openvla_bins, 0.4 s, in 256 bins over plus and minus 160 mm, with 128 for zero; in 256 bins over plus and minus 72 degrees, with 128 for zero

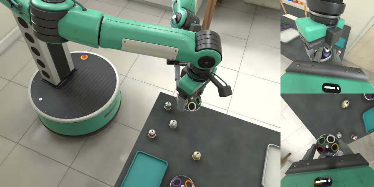R 154 16 787, -2 58 82, -72 56 -41, 80. L 135 -23 775, -3 97 -22, -100 -3 3, 32. Camera 1548, 0 -60 -80

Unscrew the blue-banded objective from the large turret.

126 128 127 128 133 135 161 128 128 128 128 127 127 35
